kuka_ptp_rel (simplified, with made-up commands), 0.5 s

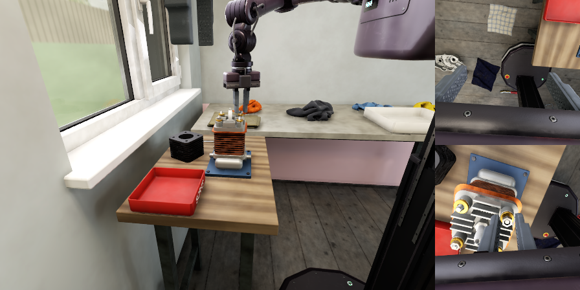R joints 97 57 -111 119 -75 -4 39, 398 -232 194, 0 0 -100, -93 -36 0, 20. L joints 143 45 -129 115 -78 33 151, 434 226 400, 0 0 -100, 0 -100 0, 110. Torso joints 840. Base. Camera 369 512 383, 14 -91 -40, -99 -14 -2

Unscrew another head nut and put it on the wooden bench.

R: PTP_REL {A1 -0.25, A2 0.02, A3 0.38, A4 -0.05, A5 -0.26, A6 -0.01, A7 62.37}
